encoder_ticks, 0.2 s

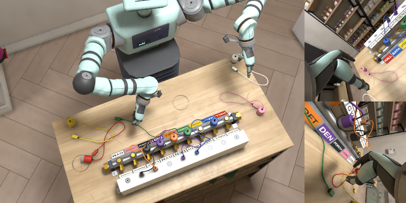R joints 115 55 -106 125 -148 124 -118, 421 -217 120, -20 -45 -87, 91 -42 1, 20, tips 13 17 105, 13 62 105, 5 37 62. L joints 94 100 -60 122 118 -91 76, 443 309 279, 0 0 -100, -100 0 0, 52, tips 12 5 105, 13 -83 105, 6 -37 62. Torso joints 256. Base. Camera 970 -275 1572, -38 11 -92, 37 93 -4
3357,2676,841,3472,363,3463,702,20,13,17,105,13,62,105,5,37,62,3120,3184,1366,3434,3385,1013,2908,52,12,5,105,13,-83,105,6,-37,62,256,0,0,2048

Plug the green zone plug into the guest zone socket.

3372,2607,736,3475,402,3484,747,20,12,16,105,13,62,105,5,37,62,3121,3184,1366,3434,3387,1011,2908,52,12,6,104,13,-84,105,6,-37,62,255,0,0,2048
